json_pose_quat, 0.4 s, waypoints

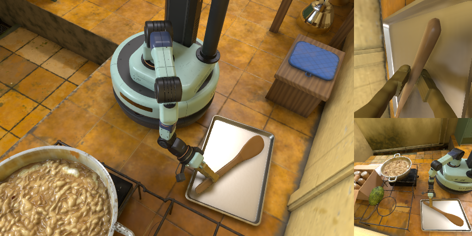R 248 356 34, -6 84 -53, -20 -53 -82, 11. Camera 659 366 924, -52 -23 -82, -50 86 8
{"arm": {"position": [0.248, 0.356, 0.034], "rotation": [0.477, -0.872, 0.072, 0.076], "gripper": 0.011}}

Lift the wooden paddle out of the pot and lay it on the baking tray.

{"arm": {"position": [0.248, 0.356, 0.033], "rotation": [0.475, -0.874, 0.072, 0.073], "gripper": 0.026}}
